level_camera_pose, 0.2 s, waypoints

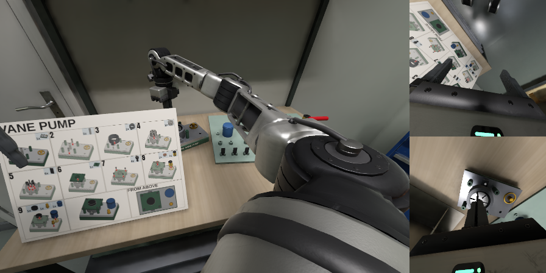R -151 283 553, 0 100 0, 47 0 88, 3. L -309 150 105, 0 100 0, -62 0 -79, 110. Base. Head -52 36. Camera 438, 0 59 81, 100 0 0
R462571388500600500547500588003 L423537276500600500438500421110 B500500500 E500500

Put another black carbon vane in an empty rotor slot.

R462575389499600500549500587000
